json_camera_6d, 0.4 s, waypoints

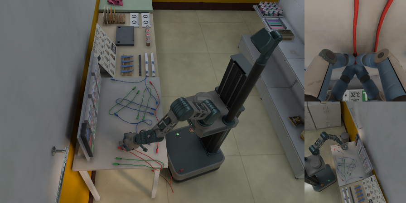R -184 272 1501, -56 25 79, -81 1 -58, 3, tips 0 -14 156, 14 0 156, 0 9 154, -9 0 154. Base. Camera 2189, 4 -61 -79
{"arm": {"position": [-0.184, 0.272, 1.501], "rotation": [0.157, 0.967, -0.199, -0.811, 0.012, -0.584], "gripper": 0.003, "thumb": [0.000, -0.014, 0.156], "index": [0.014, 0.000, 0.156], "middle": [0.000, 0.009, 0.154], "ring": [-0.009, 0.000, 0.154]}, "base": [0.000, 0.000, 0.000]}

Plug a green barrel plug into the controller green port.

{"arm": {"position": [-0.194, 0.227, 1.523], "rotation": [0.162, 0.965, -0.208, -0.816, 0.012, -0.578], "gripper": 0.000, "thumb": [0.000, -0.001, 0.149], "index": [-0.005, 0.000, 0.145], "middle": [0.000, -0.004, 0.145], "ring": [0.004, 0.000, 0.145]}, "base": [0.000, 0.000, -0.001]}
